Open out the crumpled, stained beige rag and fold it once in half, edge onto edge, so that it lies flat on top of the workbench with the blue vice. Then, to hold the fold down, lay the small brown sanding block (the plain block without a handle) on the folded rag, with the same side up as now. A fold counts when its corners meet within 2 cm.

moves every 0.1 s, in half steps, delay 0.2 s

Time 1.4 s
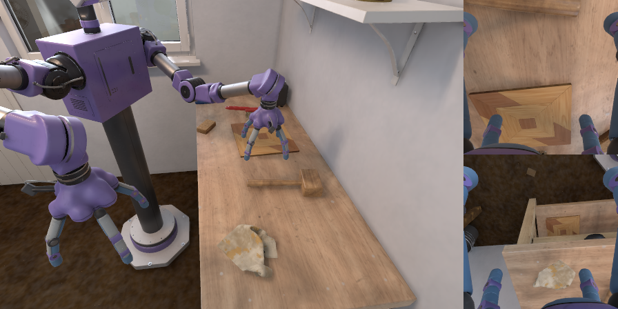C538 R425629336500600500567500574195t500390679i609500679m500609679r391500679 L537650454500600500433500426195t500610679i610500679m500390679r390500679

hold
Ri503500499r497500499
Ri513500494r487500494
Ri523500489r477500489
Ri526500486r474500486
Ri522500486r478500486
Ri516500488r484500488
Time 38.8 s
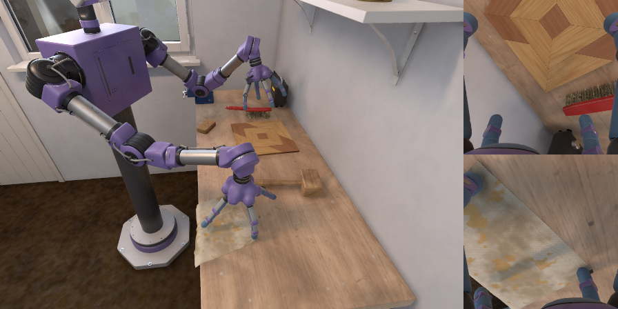C538 R512683391500600500545500410187t500397680i646500658m499604679r356500659 L546640539530593478407524473195t500610679i610500679m500390679r390500679

Rm503501499
Rt500503500i499500500m502496501r499500499
Rt500509501i496500503m501488503r502500501
Rt500515503i493500506m501479505r506500505
Rt500513502i492500506m501481504r508500507
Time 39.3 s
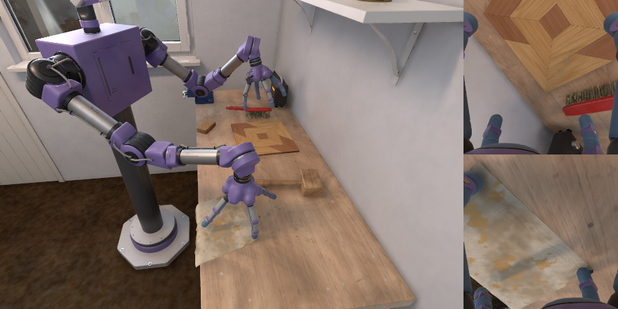C538 R512683391500600500545500410187t500397679i645500658m499604679r356500660 L546640539530593478407524473195t500610679i610500679m500390679r390500679

Rt500509502i492500506m501487503r507500505
Rt500503500i492500506m501495501r506500504
Rt500501500i492500505m500499500
Rt500500499i492500505m500500499r504500503
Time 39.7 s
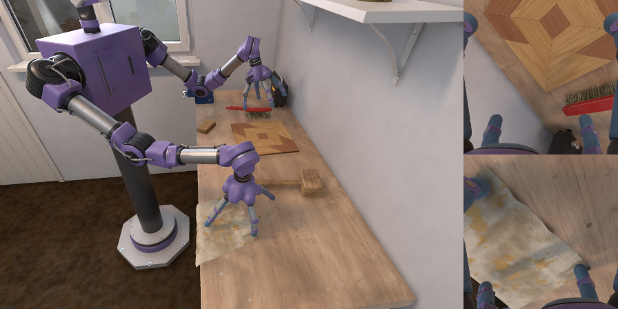C538 R513683392501600500545499410171t500405680i636500665m500596681r367500668 L546640539530593478407524473195t500610679i610500679m500390679r390500679

Ri492500505r502500501
Rt500498500i499500501m500501500r499500499
Rt500494500i509500494m500505500r492500494
Rt500490500i515500489m500508499r485500488
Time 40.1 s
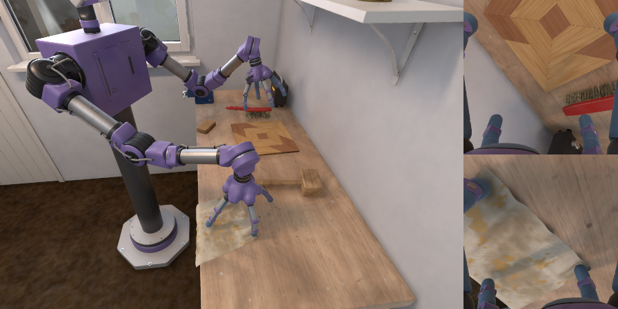C538 R513683392501600500545499410172t500405679i627500671m500596680r371500671 L546640539530593478407524473195t500610679i610500679m500390679r390500679

Rt500491499i515500489m500507499r487500490
Rt500493499i510500492m500506499r490500492
Rt500495499i506500495
Rm501505499
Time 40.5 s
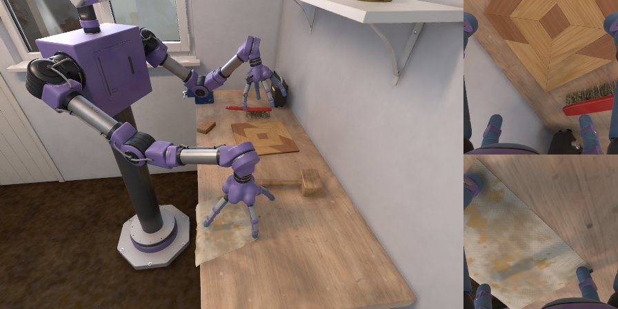C538 R513683392501600500545500410186t500397679i641500661m500603679r357500660 L546640539530593478407524473195t500610679i610500679m500390679r390500679

Rt500496499
Ri501500499
Rm500505498
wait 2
Rm500505499
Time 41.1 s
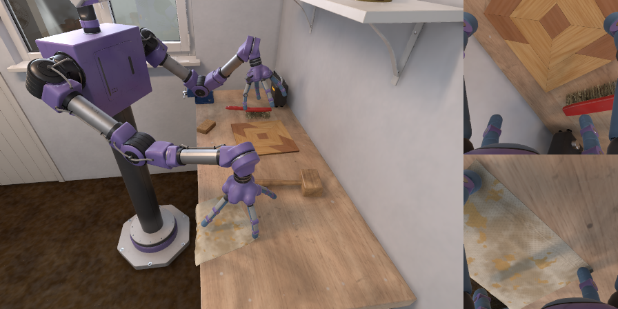C538 R513683392500600500544500410190t500395679i646500657m500605679r354500657 L546640539530593478407524473195t500610679i610500679m500390679r390500679

hold
R498508500
R498500500
R498490500
R498478502
R500466502t500501500m500498500
